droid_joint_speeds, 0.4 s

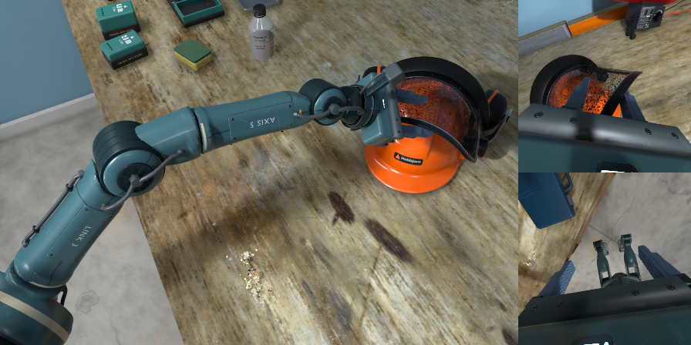R joints 150 -8 -127 47 -20 108 -135, 415 22 312, 0 0 -100, 0 -100 0, 110. L joints -35 145 -30 51 14 19 -51, 571 731 227, 73 52 -45, 36 -84 -40, 49. Torso joints 258. Camera 555 93 827, -27 57 -78, 93 35 -8

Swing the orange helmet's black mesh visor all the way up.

[0.01, 0.02, 0.00, 0.03, 0.00, -0.01, 0.00, 0.00, 0.05, 0.05, -0.02, 0.11, -0.03, -0.12, -0.02, 0.09, 0.001]
